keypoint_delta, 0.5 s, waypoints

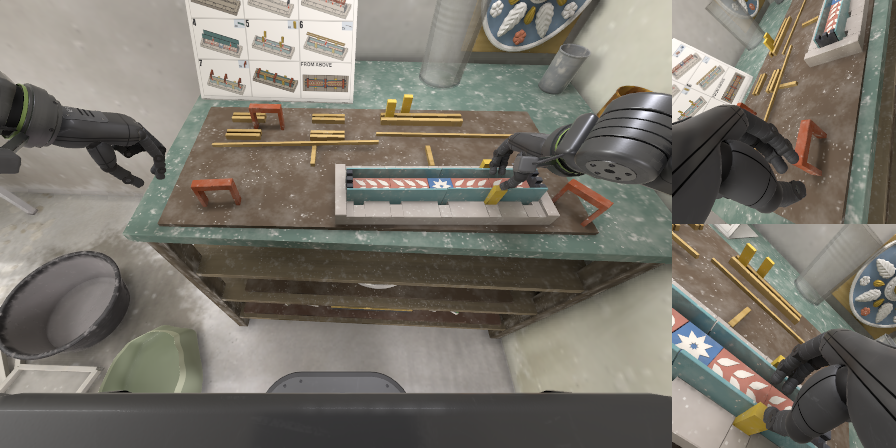R 287 355 337, 0 100 7, 3 -7 100, 20, tips 11 24 103, 20 57 105, 5 57 105, -8 34 56, -18 32 50. L -279 302 291, 0 100 0, -71 0 -70, 15, tips 12 -25 105, 20 -53 106, 5 -53 105, -9 -34 55, -18 -33 50. Base. Head 0 56. Camera 1184, 0 83 56, 100 0 0

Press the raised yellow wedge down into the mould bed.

R492478524500500495500499508t503494502i500500500m500500500r500500500l500500499 L501500502501500500501500500t500500500i500500500m500499500r500500500l500500500 B500500500
